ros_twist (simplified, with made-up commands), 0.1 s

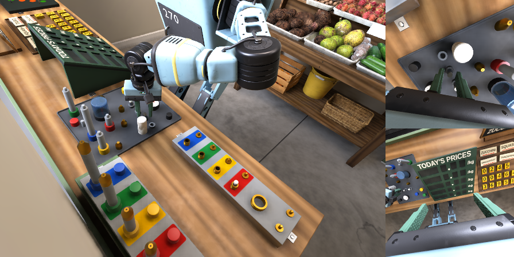R 438 -193 374, 0 0 -100, 0 -100 0, 110. L 435 209 36, 0 0 -100, 81 -59 0, 28. Base. Camera 739 676 575, -53 -43 -73, -72 68 12

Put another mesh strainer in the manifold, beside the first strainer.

right_twist: {linear: {x: 0.000, y: 0.000, z: 0.000}, angular: {x: 0.00, y: 0.00, z: 0.00}}
right_gripper: {position: 0.110}
left_twist: {linear: {x: 0.000, y: 0.000, z: 0.000}, angular: {x: 0.00, y: 0.00, z: 0.00}}
left_gripper: {position: 0.028}
cmd_vel: {linear: {x: 0.000, y: 0.000}, angular: {z: 0.00}}
